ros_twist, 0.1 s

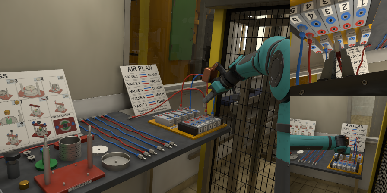R 546 -636 150, 66 -9 -74, 13 99 0, 11. Base. Camera 99 385 402, 61 -76 -22, -78 -63 4

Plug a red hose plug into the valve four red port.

twist: {linear: {x: 0.056, y: -0.109, z: -0.087}, angular: {x: -0.07, y: -0.48, z: -0.04}}
gripper: {position: 0.000}
cmd_vel: {linear: {x: 0.000, y: 0.000}, angular: {z: 0.00}}
